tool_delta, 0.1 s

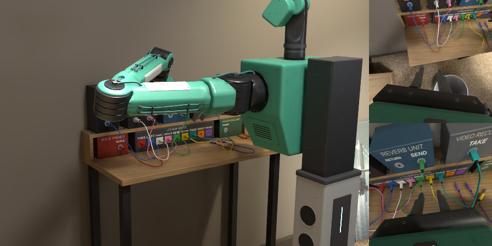R 67 480 2206, -36 77 53, 83 0 56, 33. L -108 346 1793, -12 89 45, 97 1 24, 34. Base. Camera 632, 0 22 97, 100 -1 0

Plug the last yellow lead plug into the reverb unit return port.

R502514458497500503500 L500500500500500500500 B500500500
